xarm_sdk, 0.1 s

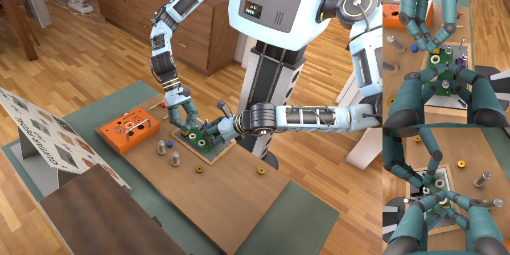R 433 -22 82, 11 64 -76, 98 -17 0, 0, tips 19 -6 130, 19 7 131, -19 7 130, -19 -6 130. L 393 47 75, 6 -69 -72, -100 -9 0, 3, tips 19 11 129, 19 -8 128, -19 -15 131, -19 13 130. Base. Camera 875 367 665, -54 -46 -71, -68 73 5
right.set_servo_cartesian([432.6, -22.4, 81.9, 179.9, -40.2, 80.1])
right.set_gripper_position(0)
right.move_thumb(18.6, -5.9, 130.3)
right.move_index(18.6, 7.3, 130.6)
right.move_middle(-18.6, 6.9, 130.0)
right.move_ring(-18.6, -6.2, 129.8)
left.set_servo_cartesian([393.3, 47.0, 74.8, -179.8, -43.8, -85.3])
left.set_gripper_position(21)
left.move_thumb(18.9, 10.7, 129.3)
left.move_index(18.6, -8.3, 128.2)
left.move_middle(-18.6, -14.9, 130.5)
left.move_ring(-18.6, 13.2, 130.5)
base.move(0.0, 0.0, 0.0)

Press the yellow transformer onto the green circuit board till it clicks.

right.set_servo_cartesian([432.3, -22.3, 68.9, 180.1, -40.0, 80.0])
right.move_thumb(18.6, -4.7, 129.1)
right.move_index(18.6, 3.7, 128.8)
right.move_middle(-18.6, 3.1, 128.6)
right.move_ring(-18.6, -3.4, 129.4)
left.set_servo_cartesian([393.7, 47.1, 72.3, -180.0, -43.8, -85.2])
left.set_gripper_position(0)
left.move_thumb(18.9, 6.6, 127.2)
left.move_index(18.6, -3.7, 125.1)
left.move_middle(-18.6, -1.3, 125.0)
left.move_ring(-18.6, 1.2, 125.0)
base.move(-0.2, 0.2, 0.0)
